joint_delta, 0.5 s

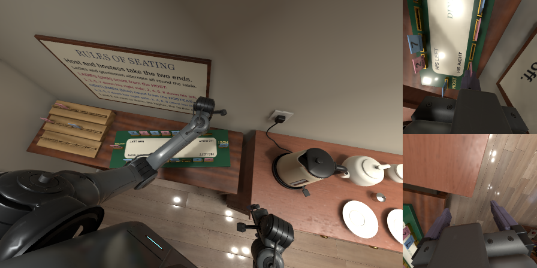R joints -28 14 -17 132 16 -102 49, 252 -204 936, 0 0 -100, -69 -73 0, 94. L joints 15 4 -17 88 35 -104 105, 498 205 921, 0 0 -100, 83 55 0, 2. Torso joints 566. Base. Camera 208 31 1673, 31 20 -93, 55 -84 0

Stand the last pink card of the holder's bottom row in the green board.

R500499501500500500498500 L517455514415498572495498 B500500500
